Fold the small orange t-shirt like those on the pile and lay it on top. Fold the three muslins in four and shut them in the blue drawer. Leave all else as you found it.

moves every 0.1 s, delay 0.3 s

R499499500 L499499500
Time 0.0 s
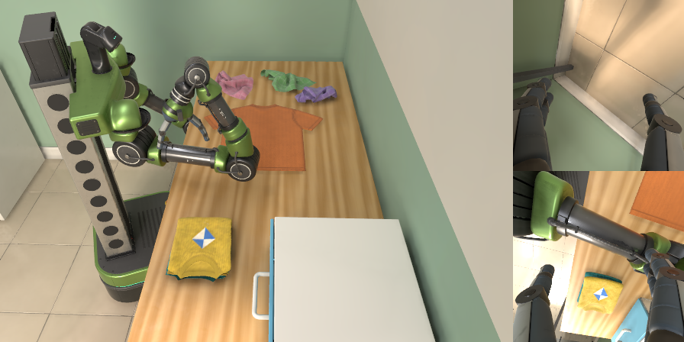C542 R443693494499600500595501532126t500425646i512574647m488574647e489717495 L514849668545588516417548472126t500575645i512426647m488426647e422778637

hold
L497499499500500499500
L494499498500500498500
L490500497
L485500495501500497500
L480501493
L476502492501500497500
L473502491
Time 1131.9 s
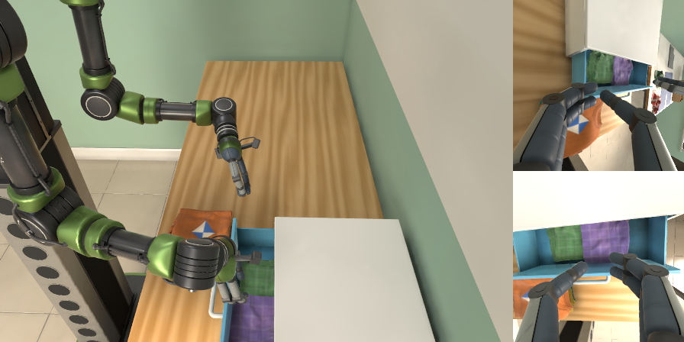C542 R490698367527596506497507400028t500477645i512523647m488522646e396651381 L491695440527574439491439421003t500511645i512490647m488490647e392650490

R477508513493489494500t500505500i500495500m500495500
R477509514493488494500t500505500i500495500m500495500
R477512515493488494500t500505500i500495500m500495500
R477514515493488494500t500504500i500495500m500495500
R477518515493489495500t500503499i500498499m500498499
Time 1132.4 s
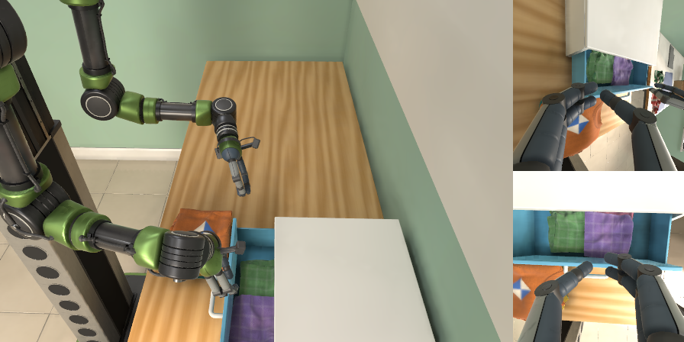C542 R483699371533594503510500400015t500484645i512516647m488516646e387650385 L491695440527574439491439421003t500511645i512490647m488490647e392650490

R478521515494490495500t500508497i500494498m500494498
R483525512494491496500t500502500i500498500m500499500
R488528509495493496500t500504498i500496499m500497499
R494529505t500496502i500502501m500502501
R497527502m500501501
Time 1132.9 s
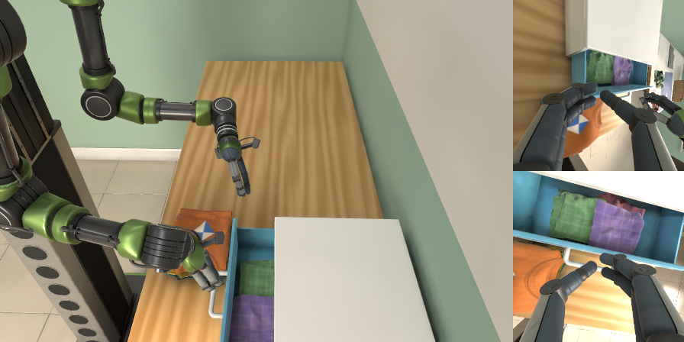C542 R474706378540592500526488404002t500490644i512510646m488510646e375647387 L491695440527574439491439421003t500511645i512490647m488490647e392650490

R499521500499499499500i500502501
R500514500
R500507500
hold
hold
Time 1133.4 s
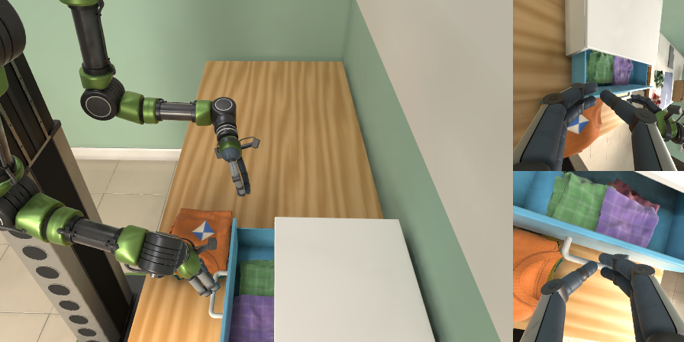C542 R472717380543590498531483406003t500490645i512509646m488510646e372646387 L491695440527574439491439421003t500511645i512490647m488490647e392650490

R499500500
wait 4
R499500500
hold
hold
R501500499
R504500499
R507499500
R509499500
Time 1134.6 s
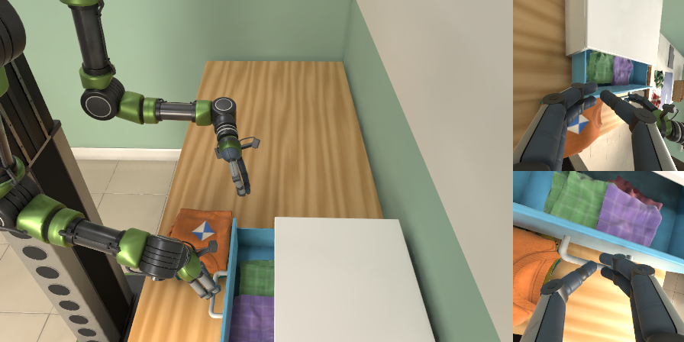C542 R472719380544590498531483407003t500489646i512510647m488510647e372646387 L491695440527574439491439421003t500511645i512490647m488490647e392650490

R511499500
R514499499
R517500499
R520500499
R523499499
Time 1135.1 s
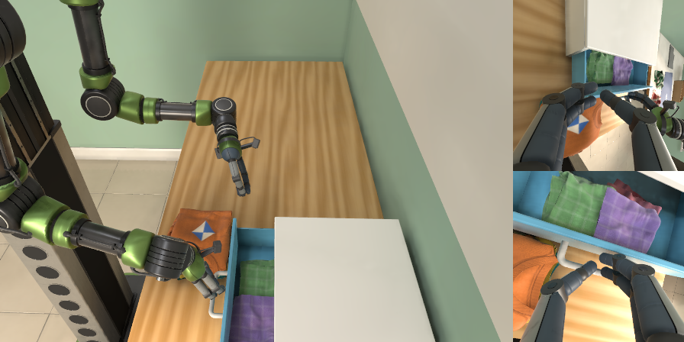C542 R475719379544590498531483407003t500489646i512510647m488510647e375647386 L491695440527574439491439421003t500511645i512490647m488490647e392650490

R525499500
R525499500
R525499500i500502501
R523500499
R522500499
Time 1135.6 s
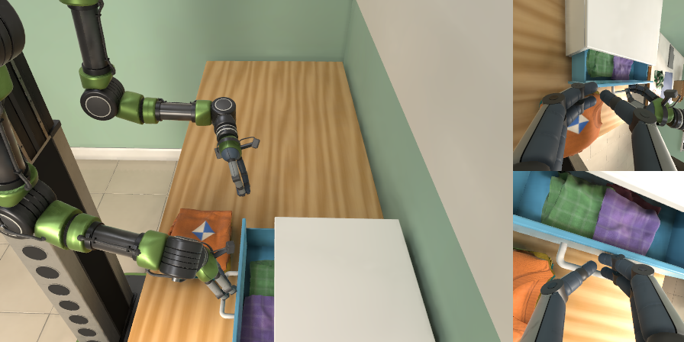C542 R483719379544590498531483407003t500489646i512508646m488510647e382649383 L491695440527574439491439421003t500511645i512490647m488490647e392650490

R519500499
R518499500i500503501
R515499500
R513499500
R511499500
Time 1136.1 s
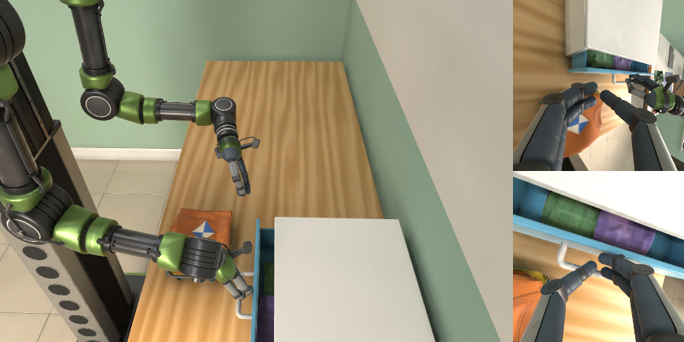C542 R493719379544590498531483407003t500489646i512508646m488510647e391651381 L491695440527574439491439421003t500511645i512490647m488490647e392650490

R508499500i500503501
R505500500
R503500500
hold
Ri500503501
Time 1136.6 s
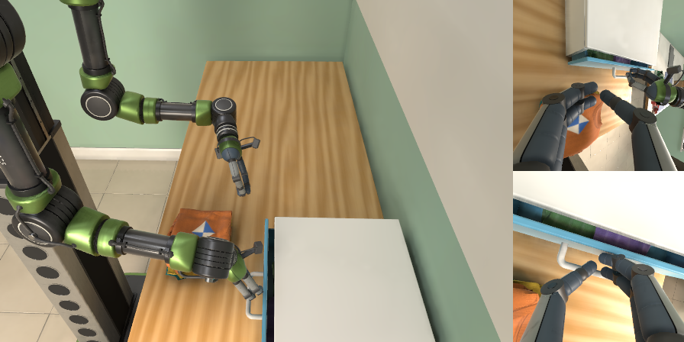C542 R498719379544590498531483407003t500489646i512509646m488510647e396651380 L491695440527574439491439421003t500511645i512490647m488490647e392650490

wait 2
R502500499
R503499499
R505499500
R505499500
R505499500
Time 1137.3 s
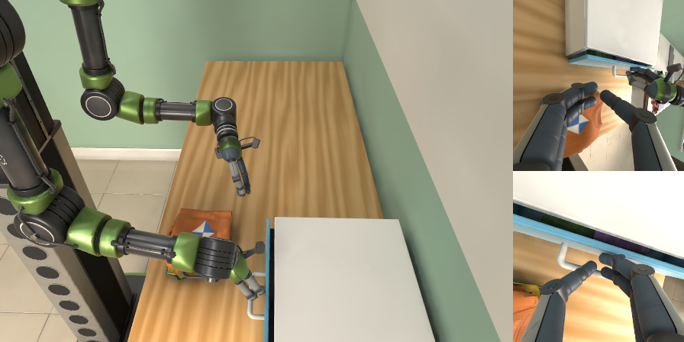C542 R499719379544590498531483407003t500489646i512509646m488510647e397651380 L491695440527574439491439421003t500511645i512490647m488490647e392650490

R505499500
hold
R503500500
hold
Ri500503502
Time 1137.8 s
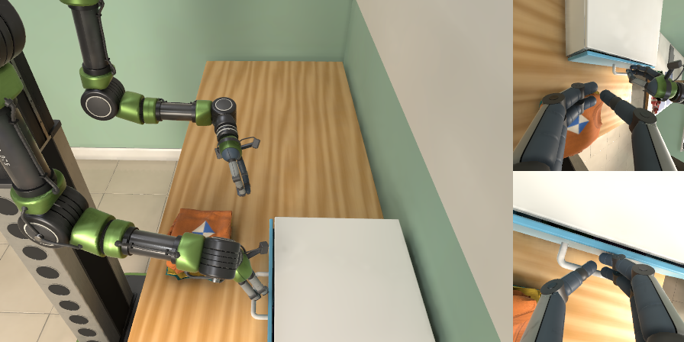C542 R501719378544590498531483407003t500489646i512509646m488510647e399651379 L491695440527574439491439421003t500511645i512490647m488490647e392650490

hold
Ri500504502
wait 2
R500498500 L500499502t500508500i500492500m500492500
R498496500 L499498504501500499500t500517500i500483500m500483500
R495491501 L499495507t500523500i500476500m500476500
R491486501t500496500i500508501m500504500 L497493510503501498500t500527500i500473500m500473500
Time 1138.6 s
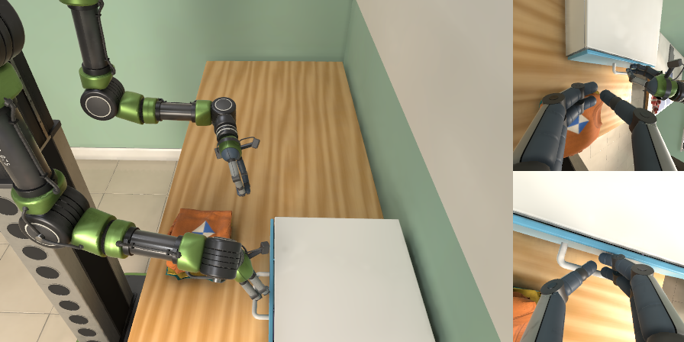C542 R502719378544590498531483407003t500489646i512509647m488510647e399651379 L491695440527574439491439421003t500511645i512490647m488490647e392650490

R487481500t500488500i500517500m500512500 L496491513503501498500t500528500i500472500m500472500
R484479498501501500500t500480500i500519499m500520500 L495490516504501498500t500528500i500472500m500471500
R484477496t500476500i500521499m500525500 L495490517504500498500t500525500i500473500m500471500
R485477496501502500500t500473500i500524499m500526500 L496489518505500497500t500523499i500476499m500476499
R486477495501502500500t500472499i500526499m500528499 L496489518505500497500t500515500i500484499m500485499
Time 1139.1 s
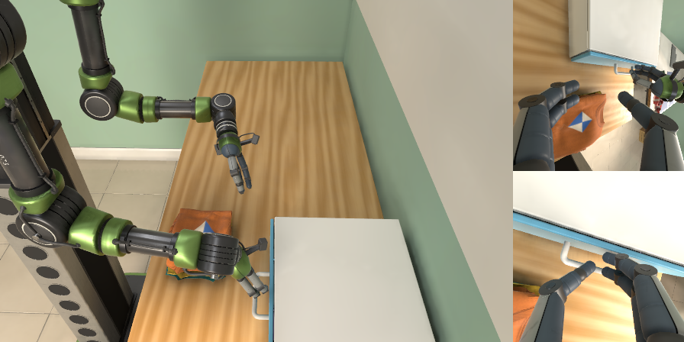C542 R500715379544590498531483407013t500485646i512517648m488513647e397651380 L491693443528575441489441420064t500542646i512460647m488460647e391650489

R486477495501502500500t500473499i500527499m500529499 L496489518505501497500t500509499i500491499m500492499
R487476495501502500500t500472499i500524500m500525500 L496489517504501498500
R488475496501503500500t500479500i500518500m500519500 L496489517504501498500
R489474496501503500500t500488500 L495489518505500498500t500501500
R490474496502503500500t500496500i500507500m500507500 L495489518505500498500
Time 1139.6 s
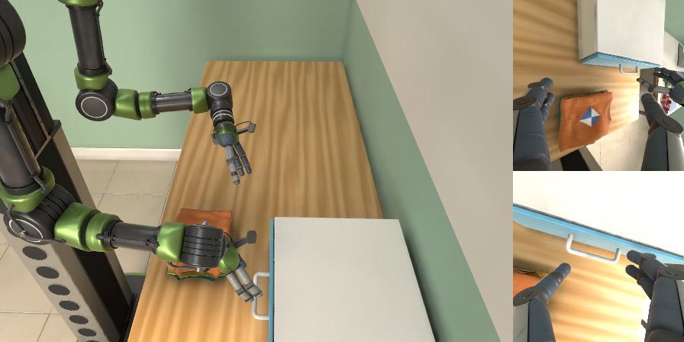C542 R494706377544590498529484406089t500446646i512552647m488552647e391651381 L489689451531578445487447416126t500574646i512427647m488427647e389650488

R491474495502503500500t500499500 L495489518505500498500
R492474494502503500500i500503500 L496489517504500497500
R493474493501503500500 L496489517504501497500
R494474493501503500500 L496489518505501497500
R495474492501503500500 L496489518505501498500
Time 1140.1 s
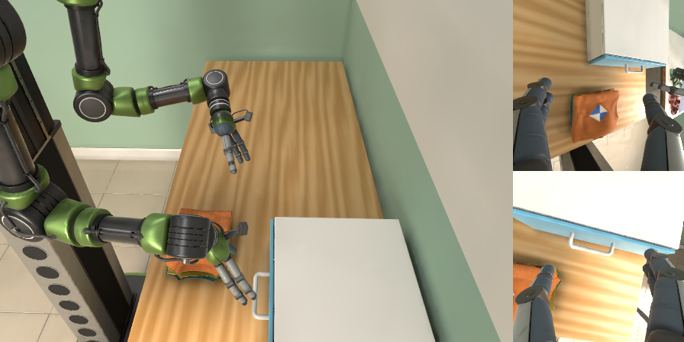C542 R490695375544590498525486404126t500425646i512573647m488574647e387650383 L488685458533580450485453413126t500575645i512426647m488426646e387649486

R495474492501503500500 L496489518505500498500
R497475493501503500500 L496490516504500498500
R498478494501502500500 L496491514504500498500
R498483495501502500500 L497493511
R499488496 L498495508502500499500
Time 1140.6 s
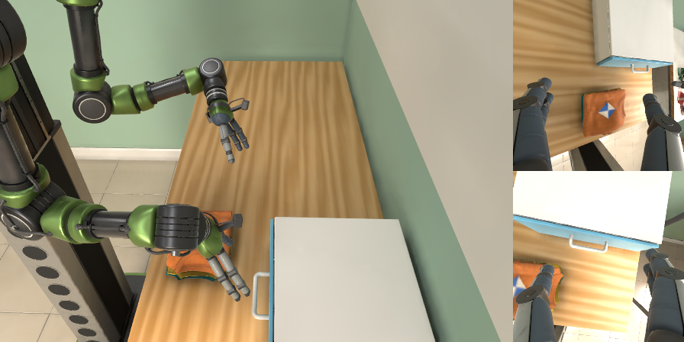C542 R487685372544590498521488403126t500425646i512574647m488574647e387650384 L487680466536582455482459411126t500575645i512426647m488426646e387649484

hold
hold
hold
R499499500
hold
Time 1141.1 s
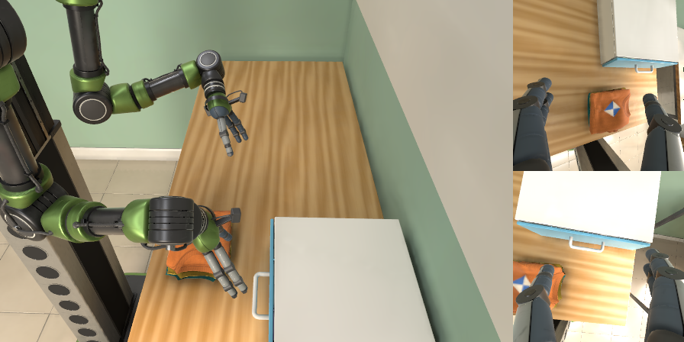C542 R487678370544590498519489402126t500425646i512574647m488574647e389650383 L486678470537583458481463409126t500575645i512426647m488426646e387649483

hold
hold
hold
L498500499
hold
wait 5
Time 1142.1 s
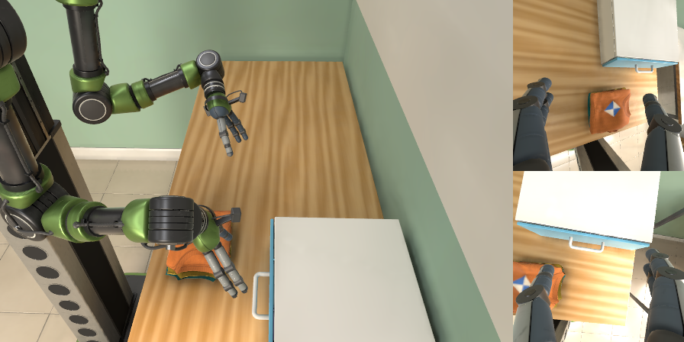C542 R487678370544590498518489402126t500425646i512574647m488574647e389650383 L486678470538583458481463409126t500575645i512426647m488426646e387649483

hold
hold
hold
hold
hold
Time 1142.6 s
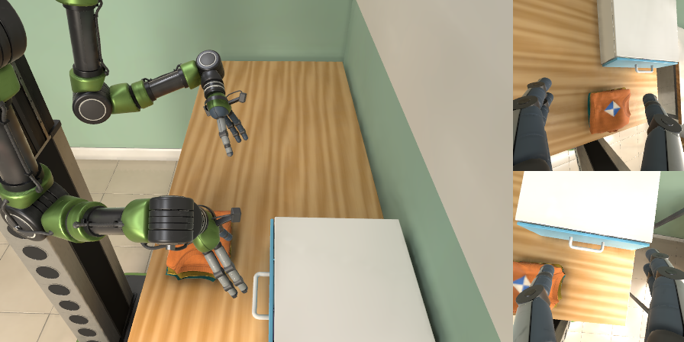C542 R487678370544590498518489402126t500425646i512574647m488574647e389650383 L486678470537583458481463409126t500575645i512426647m488426646e387649483

hold
hold
hold
hold
hold
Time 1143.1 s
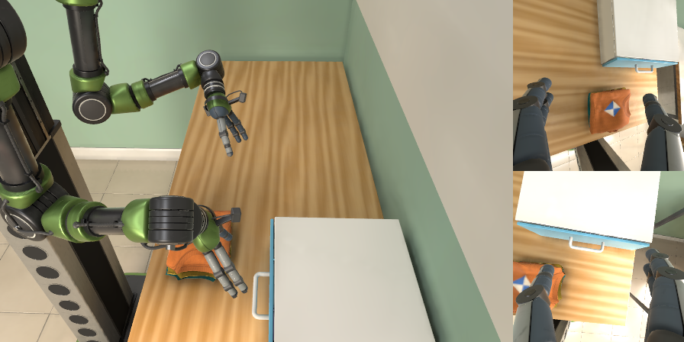C542 R487678370544590498518489402126t500425646i512574647m488574647e389650383 L486678470537583458481463409126t500575645i512426647m488426646e387649483

done
